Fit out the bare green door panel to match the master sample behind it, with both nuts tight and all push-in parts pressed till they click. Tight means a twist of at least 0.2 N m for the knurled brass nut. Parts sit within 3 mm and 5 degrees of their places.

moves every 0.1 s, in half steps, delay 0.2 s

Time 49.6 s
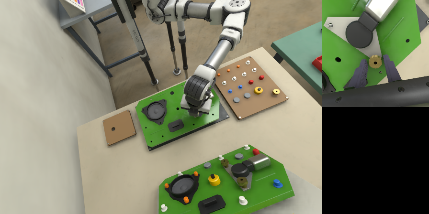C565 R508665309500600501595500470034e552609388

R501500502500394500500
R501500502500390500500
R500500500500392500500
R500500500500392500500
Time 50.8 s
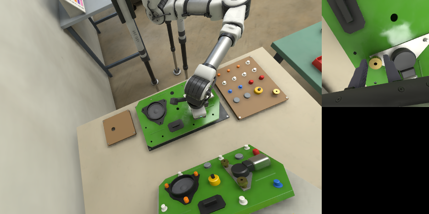C565 R508665309500600500472500596034e551602389

R500500500502390499500
R498500501500390500500
R500500500500392500500
R500500500500392500500e498488501
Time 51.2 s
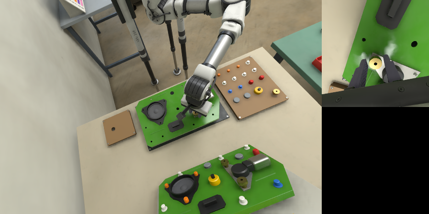C565 R508665309500600501406500535034e550597389

R500500500500392500500
R500500500502392499500
R500500500502392499500
R500500500500390500500
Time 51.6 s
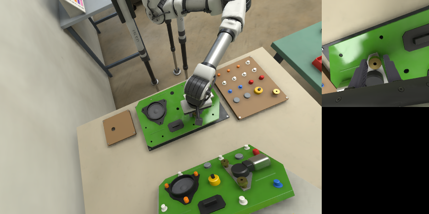C565 R508665309500600500410500456034e549594389

R500500500500390500500
R500500500502392499500
R500500500502392499500e500502500
R500500500500392500500e504508502
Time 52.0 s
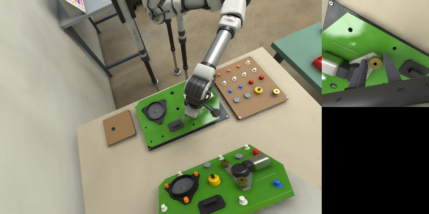C565 R508665309500600500470500404034e547588389

R500500500500392500500
R500498500502398499466
R500500500500432500500
R502502499500470500500
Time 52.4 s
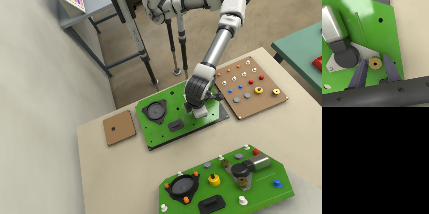C565 R508665309500600500549500413034e547587389

R500502500501490502500
hold
hold
hold
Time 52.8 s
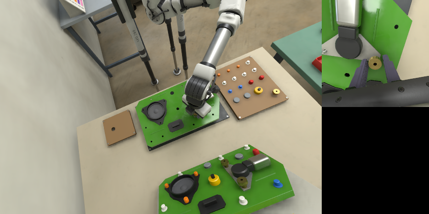C565 R508665309499600501567501426025e546586389

hold
R500500500500546500500
R500500500497592499500
R500498500498608501500
R500498500498608501500
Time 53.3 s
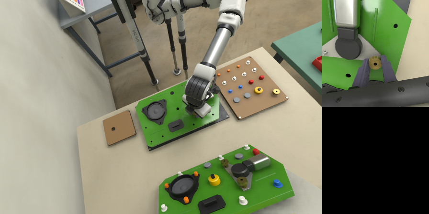C565 R508665309499600501557501418025e547587389

R500498500498608501500
R500498500498608501500
R499498498498610501500
R499498498498610501500
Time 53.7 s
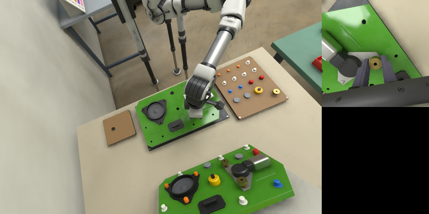C565 R508665309500600501480501402024e549592389

R499498498498608501500
R499498498497608502500
R499498498498610504500
R499498498499610503500
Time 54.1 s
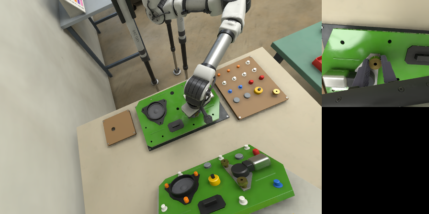C565 R508665309501600501410501457024e550597389

R499498498498608501500
R499498498498608501500
R499498498498610501500
R499498498499610503500
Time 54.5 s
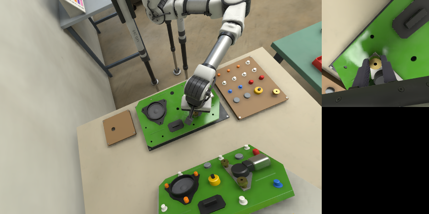C565 R508665309500600501404500527024e551600388

R499498498499608503500
R499498498498608501500
R499498498498610501500
R499498498498610501500
